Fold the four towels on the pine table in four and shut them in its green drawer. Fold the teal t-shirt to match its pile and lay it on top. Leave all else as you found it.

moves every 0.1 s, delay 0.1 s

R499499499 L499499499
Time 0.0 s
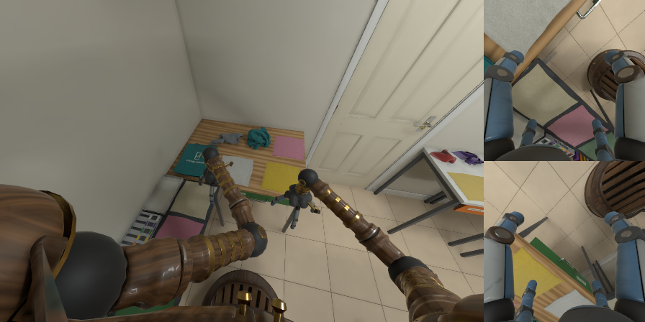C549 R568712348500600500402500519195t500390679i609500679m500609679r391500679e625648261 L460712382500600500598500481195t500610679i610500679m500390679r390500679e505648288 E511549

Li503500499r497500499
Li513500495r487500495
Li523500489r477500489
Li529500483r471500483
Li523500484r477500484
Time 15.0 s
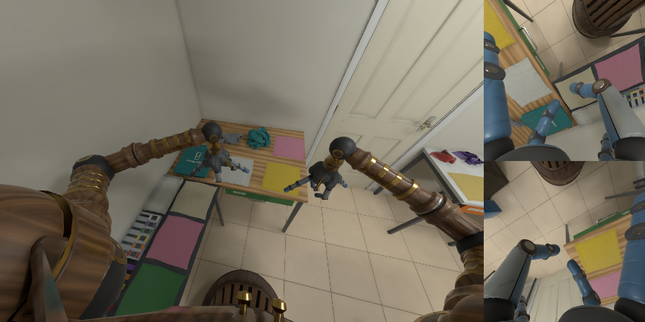C549 R586670350500600500493500600030t500473678i644500659m500523678r356500659e652611270 L469670373500600500508500400034t500527679i646500658m500474679r356500659e373607331 E511549

Ri505500496r495500496 B501500500
Ri505500496r495500496 B506500500
B512499500
B519498500
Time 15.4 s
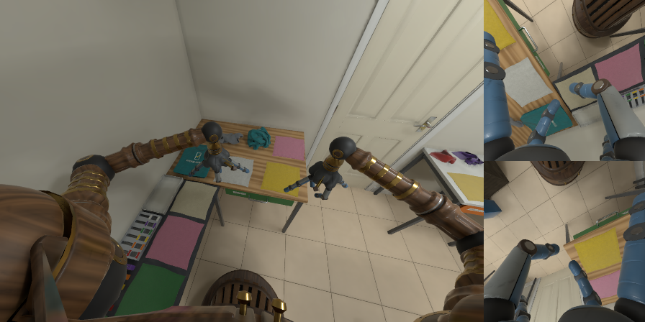C549 R586669351500600500493500600034t500473678i646500657m500526679r354500657e652611272 L469670374500600500508500400034t500527679i646500658m500474679r354500657e374607333 E511549

B525498500
B530498500
B534498501
B538497501
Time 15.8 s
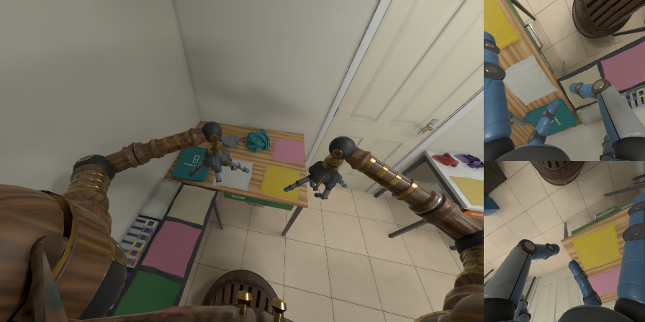C549 R586670351500600500493500600034t500473678i645500659m500526679r355500659e652611273 L469670374500600500508500400034t500527679i645500658m500474679r354500657e374607334 E511549

B542497500
B544497500
B544497501
B545496501
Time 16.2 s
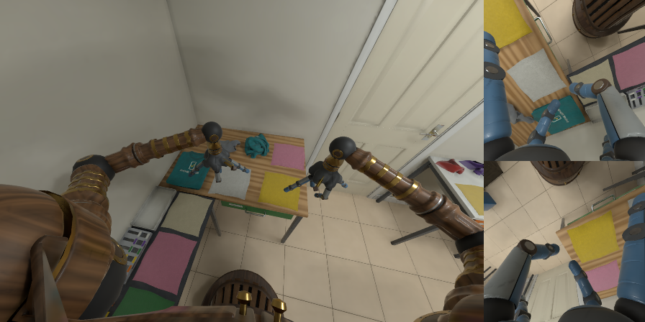C549 R586670351500600500493500600034t500473678i645500659m500526679r355500659e652611273 L469670374500600500508500400034t500527679i645500658m500474679r354500657e374607334 E511549

B545496500
B543497500
B540497500
B536497500
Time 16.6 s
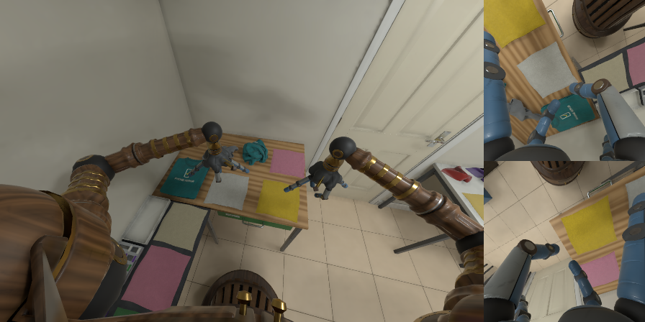C549 R586670350500600500493500600034t500473678i645500659m500526679r355500659e652611271 L468670373500600500508500400034t500527679i645500658m500474679r354500657e373607333 E511549

B532498501
B527499501
B522498500
B516499500
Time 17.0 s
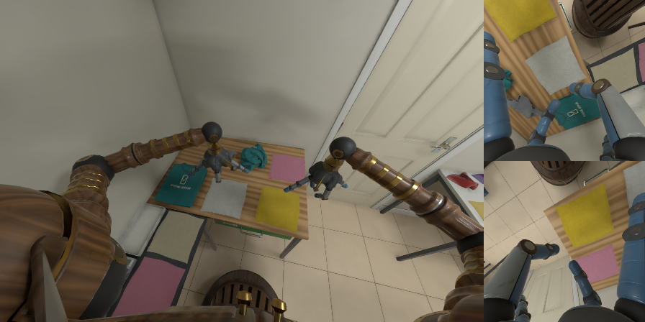C549 R586670350500600500493500600034t500473678i645500659m500526679r355500659e652611270 L468670373500600500508500400034t500527679i645500658m500474679r354500657e373607331 E511549

B510499500
hold
hold
hold
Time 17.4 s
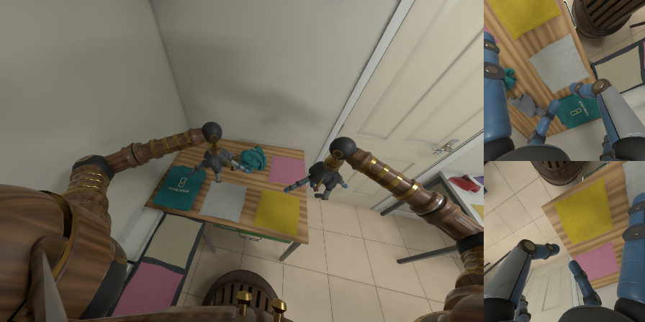C549 R586670350500600500493500600034t500473678i645500659m500526679r355500659e652611269 L468670372500600500508500400034t500527679i645500658m500474679r354500657e373607330 E511549

hold
hold
R500500501
hold
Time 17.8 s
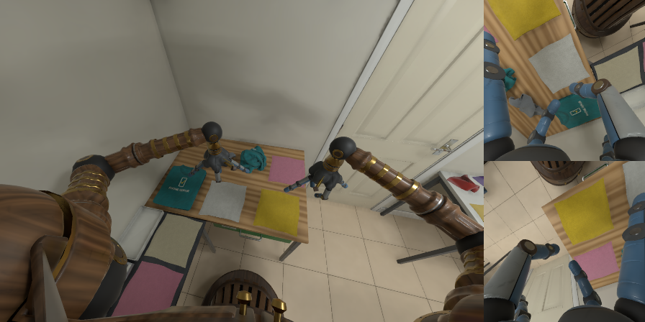C549 R586670351500600500493500600034t500473678i645500659m500526679r355500659e652611270 L469670373500600500508500400034t500527679i645500658m500474679r354500657e373607332 E511549

hold
hold
hold
R499502499e499503503 L500502499e502503502
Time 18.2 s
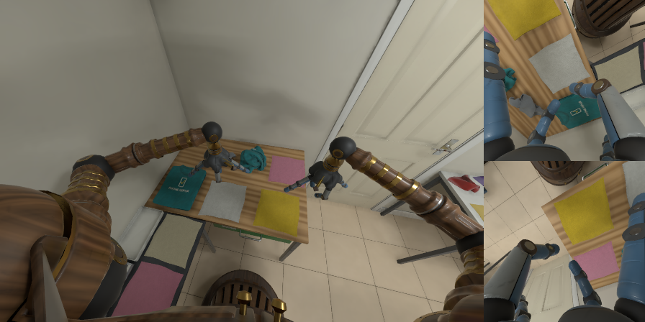C549 R586670350500600500493500600034t500473678i645500659m500526679r355500659e652611270 L469670373500600500508500400034t500527679i645500658m500474679r354500657e373607331 E511549

R499508499e499508503 L500508499e502508502
R500513499e499513503 L500513499e502514501
R500517500e499518502 L499517500e502518501
R500521499e498521502 L499521499e502521501
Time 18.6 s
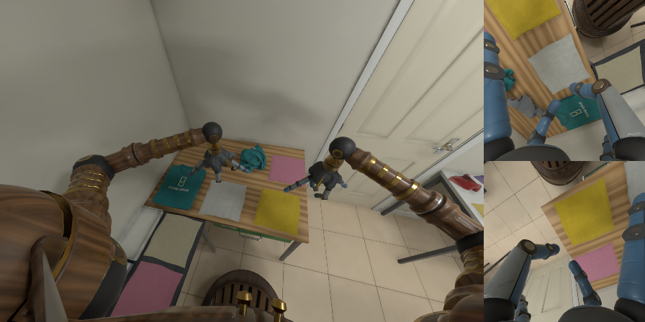C549 R586670351500600500493500600034t500473678i645500659m500526679r355500659e652612270 L469670373500600500508500400034t500527679i645500658m500474679r354500657e373608331 E511549

R500525498e498523501 L500525498e502523500
R500522499e498522501 L500522499e502522501
R499519499e499520503 L499519499e502520501
R499518499e499519503 L499518499e502519502
